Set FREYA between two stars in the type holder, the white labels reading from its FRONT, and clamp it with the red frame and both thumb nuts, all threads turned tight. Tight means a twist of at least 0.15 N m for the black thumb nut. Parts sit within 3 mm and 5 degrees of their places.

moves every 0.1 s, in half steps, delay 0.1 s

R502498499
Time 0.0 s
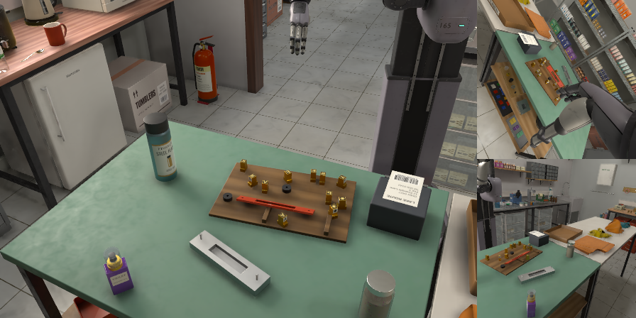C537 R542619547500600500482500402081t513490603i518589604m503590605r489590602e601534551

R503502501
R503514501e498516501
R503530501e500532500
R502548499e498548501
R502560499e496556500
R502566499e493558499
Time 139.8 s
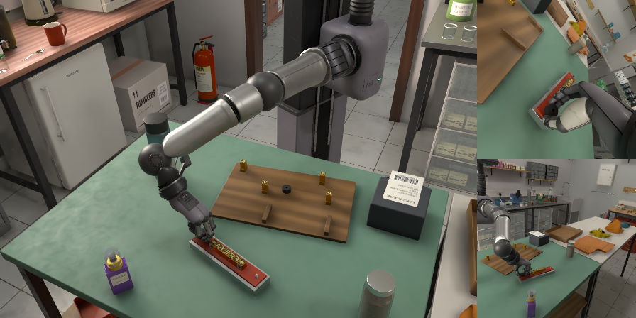C537 R471677419500600500578500438021t513521604i520554605m505555605r491534555e511615471

R502498499500576500500t500501500i500499500m500499500
R503498501500606500500t500507499i499499499m500499499e579428466
R501498502500624500500t501512498i499498499m500498499r500500498
R501498502503632501500t501511498m500497499
R501498502503634501500i499496499m500496499r500500498
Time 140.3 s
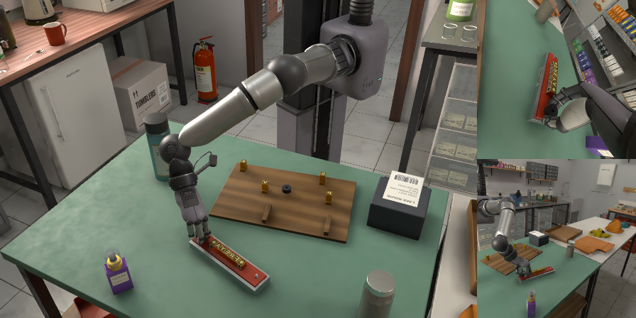C537 R471677418500600500525500403019t512522604i520552605m505553605r491534554e523603465

R501498502500634500500m500496498r500500498e600468477
R503498501500632500500r500500498
R504498502500628500500r500500498
R503498501500618500500e592530472
R503498501499608503500t502508498m500495498r500500498
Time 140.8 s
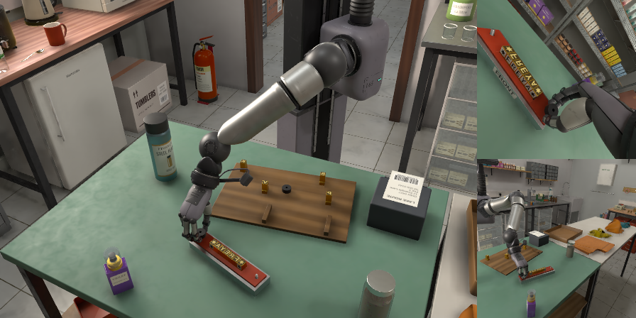C537 R471677419501600501435501424018t512523604i520553606m505554605r491534551e543596460

R503498501499600503500e588600465
R503498501501600502500
R503498501500600500500r500501498
R503498501500608500500
R503498501500618500500e476604495
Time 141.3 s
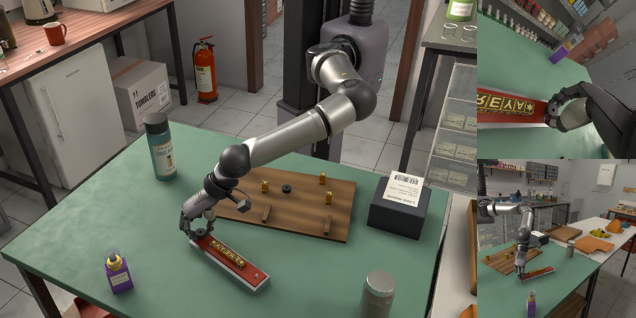C537 R471677419501600500401501487018t512523604i520553606m505554605r491535548e560614454

R503500501503628501500
R504500500503634501500m499494498r500501499
R503498501503624501500
R503498501503604501500
R504498502503572501500
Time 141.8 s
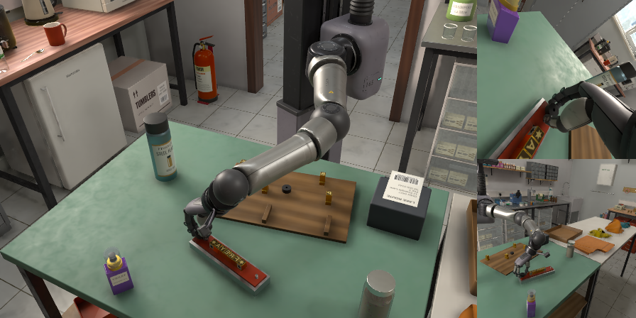C537 R471677419500600499428501570018t512524604i520553606m504554605r491536547e547629454

R504498502502540499500
hold
hold
hold
hold
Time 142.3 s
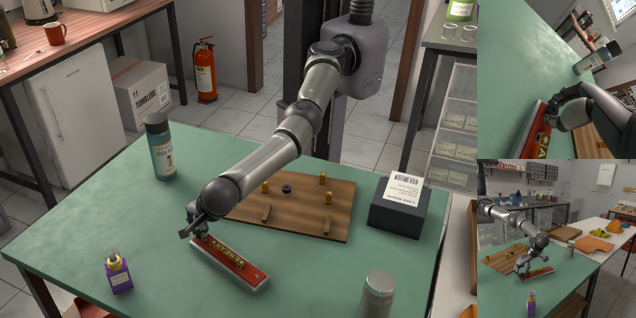C537 R471677419500600500448500585018t512524604i520553606m504554605r491536547e532628458

R503498501500498500500t501503499i500497499m500497499
R503498501500496500500t499500500i500499500m500499500
R503498501500494500500t500499500i500502500m500502500
R503498501502490499500t500497500i500503500m500503500
R503498501502476499500t500496500i500504500m500504500
R503498501500456500500t500495500i500507500m500506500r500499502e570510481
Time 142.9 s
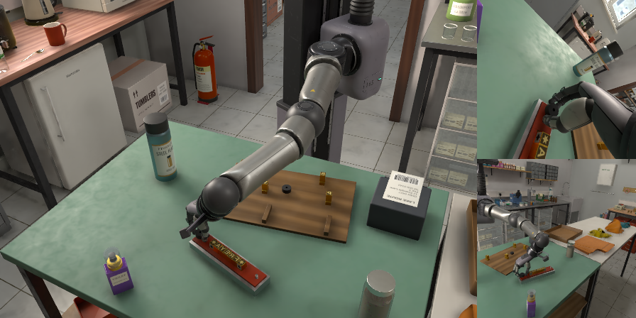C537 R471677419500600500445500584022t512522604i520555606m504556605r491536547e534628457

R503498501499424498500t501497500i500505500r500498505
R504496502500396500500r500498506
R502496503500376500500m501500500r500499505e618482492
R501496506501370502500r500500504
R499496505500376504500
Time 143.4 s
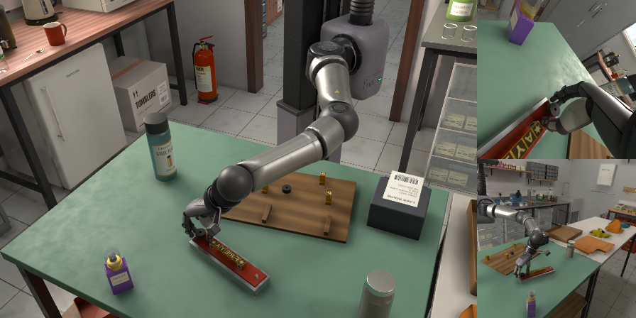C537 R471677418502600499409502542032t513518604i520561606m505562605r491534553e554628454

R499496505500386504500
R499496505500396504500e476382514
R500498504502400503500
R499498503501402502500e420390533
R499500503501396502500e411422531
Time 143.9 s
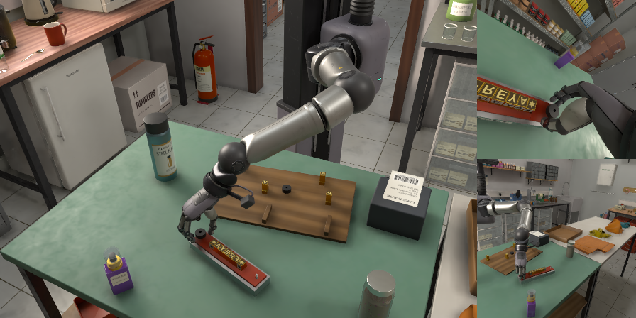C537 R471677418501600500408501461031t513517604i520561606m505561605r491534555e557607455

R499500503501384502500
R501498502499372503500
R502496499498366501500e402508522
R500496500498364501500
R501498502498366501500
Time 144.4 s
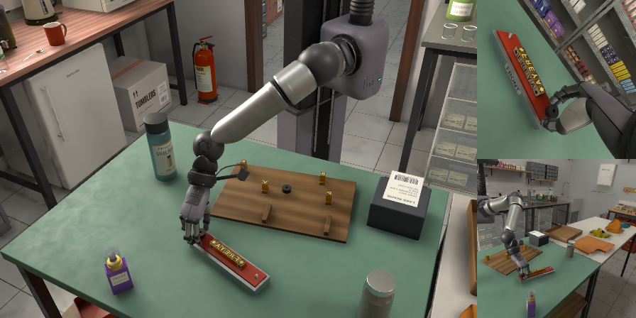C537 R471677418500600501467501406031t513517604i520561606m505561605r491534555e538596461

R502500503498366501500
R504500502498366501500
R503498505500380500500
R502498503500400500500
R500496504500434500500
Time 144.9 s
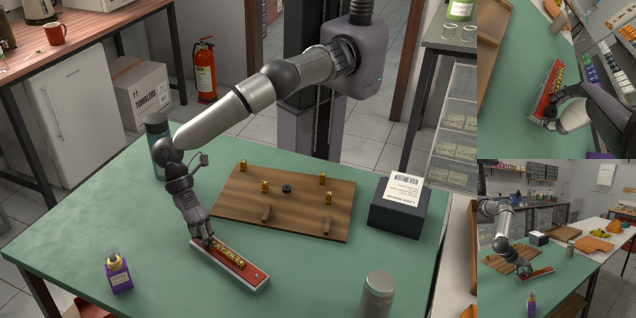C537 R471677418500600500559500419032t513517604i520561606m505561605r491534555e517608467

R503498505500464500500m501501500
Rm501501500
hold
Rm502501500
hold
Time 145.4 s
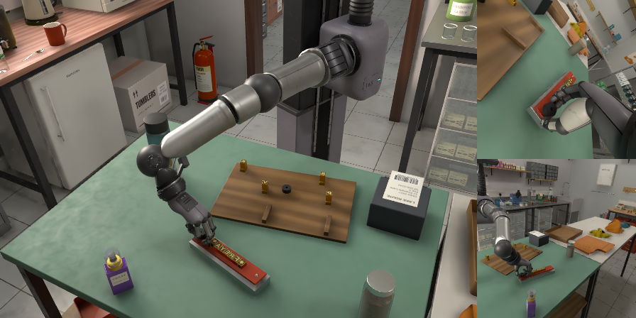C537 R471677418500600499580500440031t513517604i520561606m503561605r491534555e509616471

Rm503501500
hold
Rm504501501
hold
Rm504501501
Rm504501500
Rm504501500
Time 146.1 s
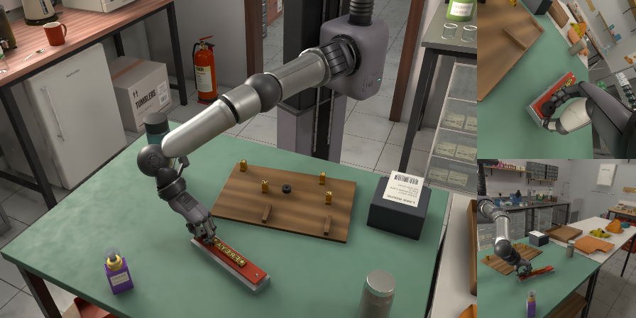C537 R471677418500600499580500440032t513517604i520561606m505561605r491534555e509616471

hold
hold
hold
hold
hold
